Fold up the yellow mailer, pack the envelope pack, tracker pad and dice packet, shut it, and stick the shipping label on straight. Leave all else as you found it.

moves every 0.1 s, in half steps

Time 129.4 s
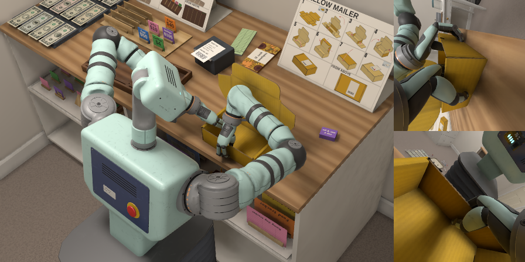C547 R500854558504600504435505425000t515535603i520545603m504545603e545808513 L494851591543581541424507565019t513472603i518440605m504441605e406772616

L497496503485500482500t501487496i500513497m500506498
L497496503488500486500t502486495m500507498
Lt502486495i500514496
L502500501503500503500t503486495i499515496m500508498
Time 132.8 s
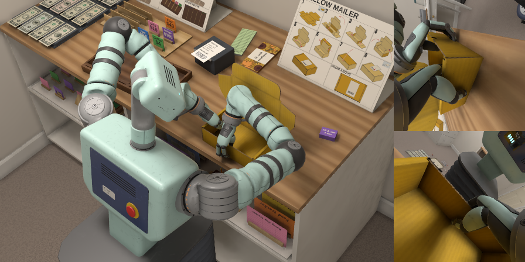C547 R500854558504600504434506425000t515535603i520544603m504545603e545809513 L493852591530581550425487565004t512467602i516451604m504451604e418762612

R501504498t501500500i500499500m500499500 L502500501t502488496i501507498m500502499
R501500496t500499500i500501500m500501500 L502496501t501496499i500503500m500501500
R501498498t500501500i500500499m500500499 L502494501t500500499i499500500m500500499
R503492499t500501500m500501500 L501490498t499501500i499500500m500499500
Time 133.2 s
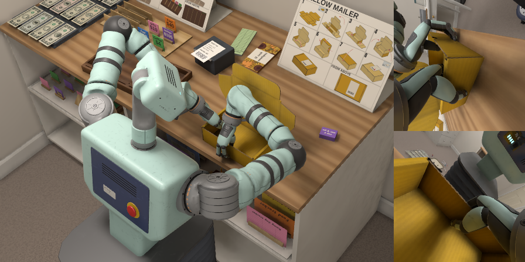C547 R500854558504600504435505425001t515532604i520546604m504545603e545809513 L493851592529582550426487566006t512468603i517449605m504449604e418761612

R501484496t500501499i500500499 L499486497498500499500t499501499i500499499m500499499
R497466495500504500500t500494499i501507500m500507500 L497472497487498496500t500502500i500498500m500498500
R495446494500506500500t500496499i500506501m500504500 L496458499476496490500t500507500i500494500m500495500
R495432494503504499500t499490500i499511502m500509501 L497454501471496491500t500510501i501491500m500493501
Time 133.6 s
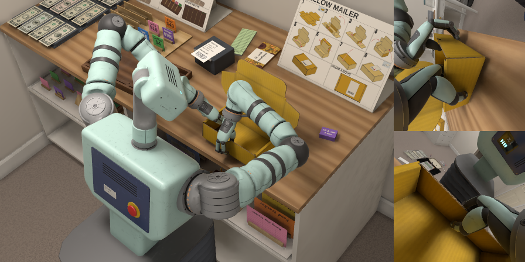C547 R500847558504600504433506426009t514529603i520550603m504550603e547804513 L493846591532585542424496565012t512472603i516447605m504447604e412758612

R495426494505504497500t499494501i498507502m500506502 L497456503471496491500t501509501i501493500
R503436497505512497500t499490501i498510501m500510501 L497456503470496490500i501497501
R509450497506522500500t499496501i499504500m500504501 L497458503469496492500t501504501i501499501m500497501
R514466496505528504500t499492500i499507500m500508500 L491470510469492499500
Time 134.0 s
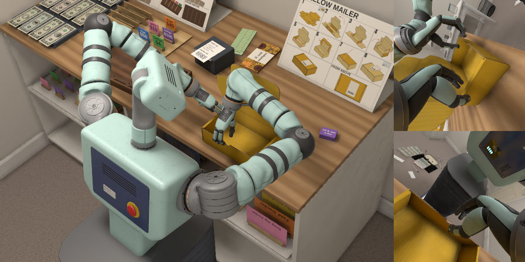C547 R501833558506599508426510433027t513520604i518560605m504559605e551795511 L492836592537590523423516561027t513480604i517440605m504441605e402756611

R518482495505532506500t500498500i500501500m500502500 L482482517467488506500t500502501i500499500
R518488497506532508500t500494500i500505500m500506500 L478486522467486511500m500499500
R518490497506532508500t500497500i500502500m500502500 L476486522467486511500t500502500i500498500m500498500
R518490497505532506500t500495500i500504500m500505500 L477486520467488511500
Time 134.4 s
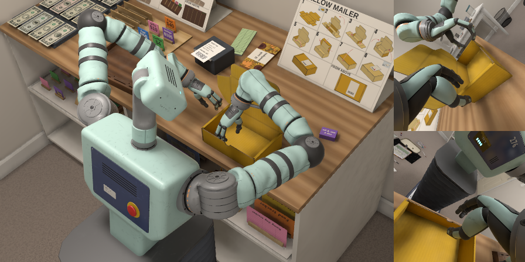C547 R504830558504599510413509451036t513516604i518564605m504563605e556796504 L488834595532595505417525549031t513482605i518439605m504439605e399751609

R518490497505532506500t500497500i500502500m500502500 L477486520467488511500t500502500i500498500m500498500e497490495
R518490497505532506500t500496500i500503500m500504500 L476488522467486511500e489504501
R516492497505532506500 L476488522467486512500t500502500i500498500m500498500e489508503
R515490499506532506500t500497500i500503500m500503500e513520466 L476488522467488511500e488512505
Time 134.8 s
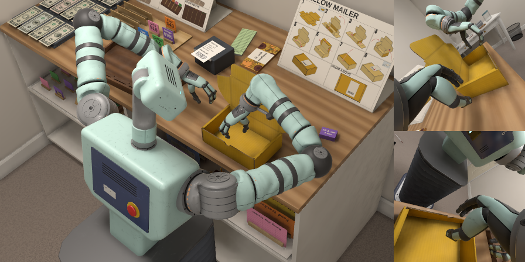C547 R508828558503599513403506475043t513511604i518567605m504567605e560798496 L483831600525595482411530533035t513484605i518437605m504437605e396750608

R518490497506532508500 L478490522467488511500t500502500i500498500m500498500e487518506
R518490497504532508500t500498500i500503500m500502500 L483490522467486511500i500499500e489520507
R517492499505532506500t500498500m500502500 L486490523469486511500t500502500i500499500e493522508
R513498512501534504500t500496500i500504500m500504500 L492492525469486511500t500501500i500499500m500499500e496530511
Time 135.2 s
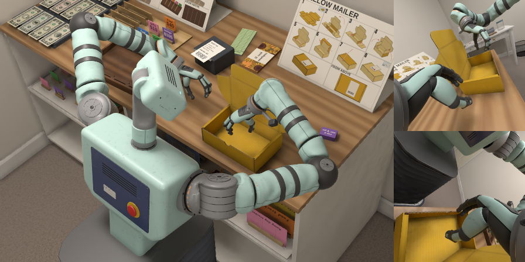C547 R512827558501599516400501500048t513509604i518570605m504570605e563801488 L478829604521590461406529516038t512486605i518435605m504435605e392754609

R509504524497536503500t500498500i500502500m500502500 L500494527468482509500t500501500m500499500e500532513
R509506530497536501500t500494500i500505500m500506500 L507498532468480509500t500501500i500499500e510532514
R509506530497536501500t500498500i500501500m500502500 L515498532470480509500i500499500m500499500e514536515
R510508528497536501500t500493500i500506500m500506500 L525500533472480508500i500499500e520536515
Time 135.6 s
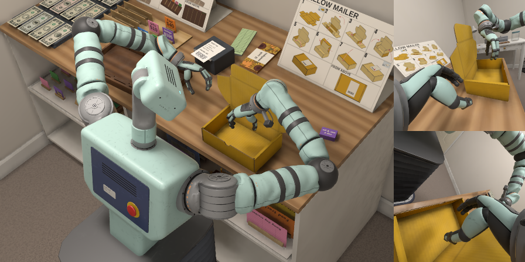C547 R514828565504599513405499531058t512504604i518574605m504575605e563801489 L479828612521577440403522494040t512487605i518434605m504434605e393760611

R512506529497536501500t500498500i500502500m500501500 L531504535474478509500t500501500i500499500m500499500e531530514
R512506529497536501500t500493500i500507500m500506500 L535504534474478510500i500499500e538524514
R510508528497536501500t500498500i500502500m500502500 L535504534472476508500t500502500i500499500m500499500e543522510
R510518528497536501500t500493500i500506500m500507500 L535504536472476508500i500499500e542520507
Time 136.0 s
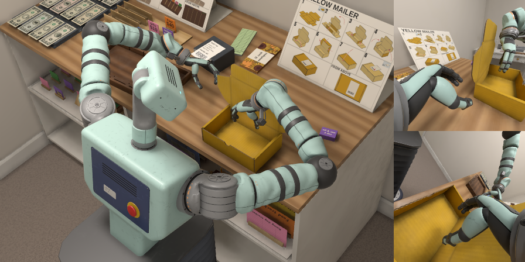C547 R517831572506599509417500556069t512499604i518580605m504579605e562801491 L487829620528564429404512474042t512488605i518433605m503433605e400766614

R509530524498532499500t500494500i500506500m500506500 L535502536474478509500i500499500m500499500
R505548512500518500500 L535506534474476510500i500499500
R501558503 L532504531476478509500
R501564498 L519502519486486504500
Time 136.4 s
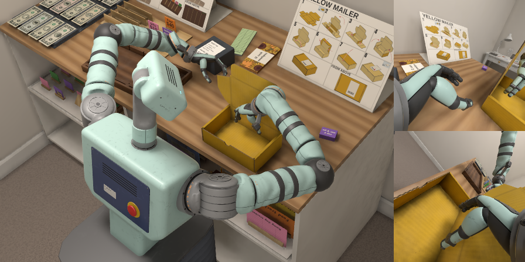C547 R518841575506600507427500568080t512493604i518586605m504585605e561806491 L494830628536551422410498457044t512489605i518432605m503432605e408770615

R499564496500500500500 L505496504496494501500
R497562495 L499496496
R499558497
R499534497
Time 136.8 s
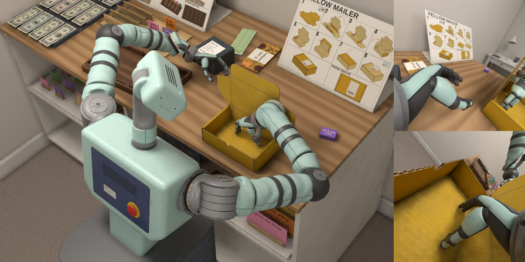C547 R518855575506600507427500568081t512493604i518586605m504585604e558815490 L495830629538549421411497455044t512489605i518432605m503432605e409770615

R501514496
R501514496t501501500
Ri500499500
Rm501501502
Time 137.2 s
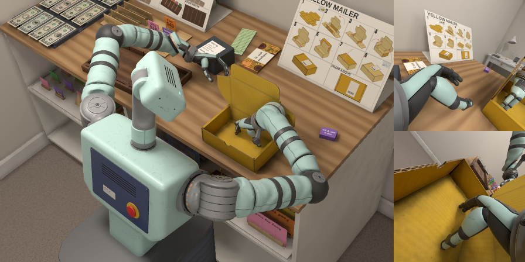C547 R518855575506600508427499568081t511492604i518586605m503585604e558815489 L495830629538549422411497455044t512489605i518432605m503432605e409770615

Rt502502501
L513494485
L537492462504498501500
Rt503502501 L549490444506496500500
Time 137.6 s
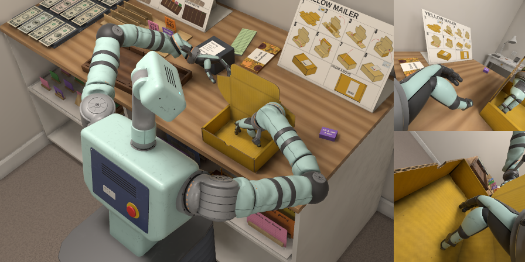C547 R518855575505599509427498568081t512492604i518586605m503585605e558815489 L499830625538550422411497455044t512489605i518432605m503432605e410769615

L545488439504496499500
Rt503502501m501501502 L521490442502496501500t500501500i500499500m500499500
R501514498m502501502 L487494448
Rt503502501 L475496446
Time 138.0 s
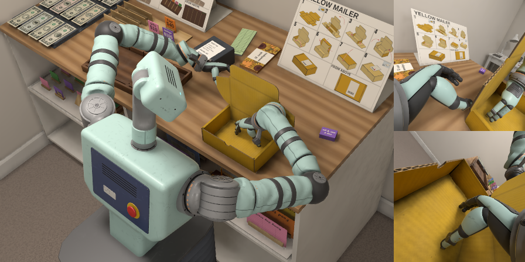C547 R518855575505599509427498568080t512493604i518586605m503586605e558815489 L504828612540552425412498452045t512489604i518432605m503432605e408766614

L485498443
L502498440t502503500
L521498442t503504500
Rm501502501 L530498451t503499500i500501500m500501500
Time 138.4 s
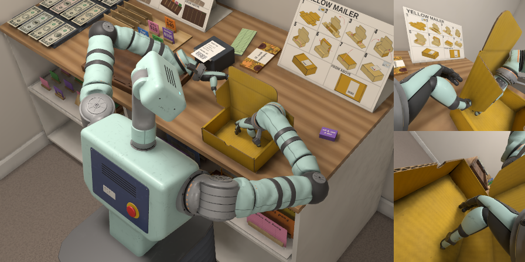C547 R518855575505599509427498568080t513493604i518586605m504585605e558816489 L504828600540552425412498452045t510489604i518431605m503431605e405767614

Rt503503501 L533498462t503493500i500504500m500502500
Rm501502501 L529498476t502489499i500506499m500503499
L519500487t502492500i500504500
Rm501502501 L513498494t502494500i500503500m500503500
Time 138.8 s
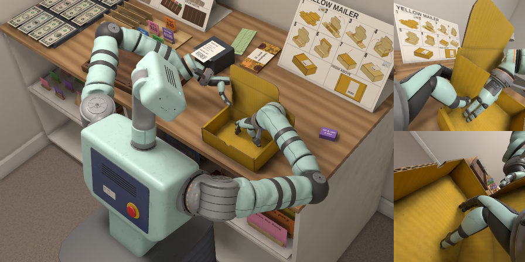C547 R518855575505599509427498568080t513493604i518586605m504585605e558815489 L509828594540552424412498453035t512483604i518436605m503434605e409768615

L509498497t501494500i500503500m500503500
L509498497t501493499i500504499m500504500
Ri499499501 L507498498t501491498i500505499m500504499
L507498498t502491498i500505499m500504499
